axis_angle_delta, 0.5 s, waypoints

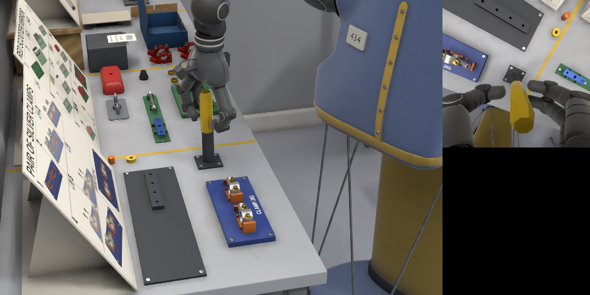R 495 -153 101, 1 -7 -100, -3 -100 7, 36, tips 0 -30 158, 15 29 160, -15 28 160. Base. Camera 1287 977 813, -52 -70 -49, -80 60 -2

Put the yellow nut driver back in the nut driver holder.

position: -0.1 0.0 5.8; gripper: 5.5; thumb: 0.0 -0.9 0.6; index: 0.0 0.9 0.6; middle: 0.0 1.0 0.6
base: 0.0 0.0 0.0
